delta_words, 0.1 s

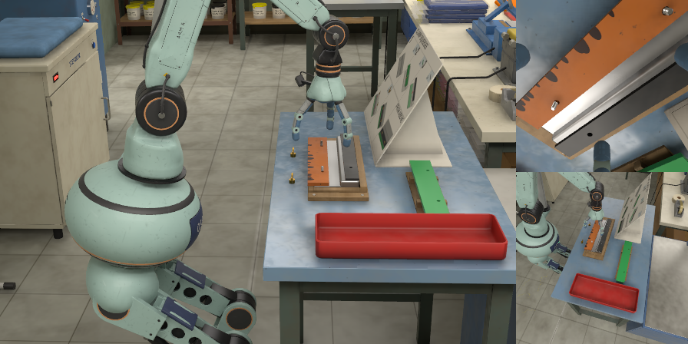R 147 663 1791, -5 100 -1, 97 5 24, 126, tips 0 -71 147, 62 36 147, -62 35 147. Base. Camera 758, -1 39 92, 100 2 0

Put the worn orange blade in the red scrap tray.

R left 4 down 2 ccw 23 close 15t500506500i491495500m509495500 B500500500
